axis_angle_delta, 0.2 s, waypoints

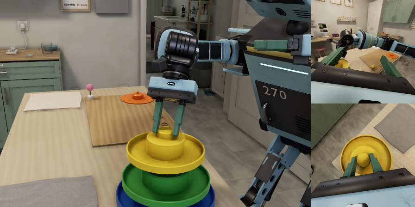R 679 28 186, 42 29 -86, 57 -82 0, 39. L 413 74 369, 53 -85 -7, -84 -51 -19, 110. Base. Camera 1109 558 493, -57 -75 -33, -80 60 2

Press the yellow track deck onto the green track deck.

right position: -0.1 0.4 -2.8; rotation: -0.11 0.51 -0.85 0.1; gripper: 2.5
left position: 0.0 0.0 0.0
base: 0.0 0.0 0.0
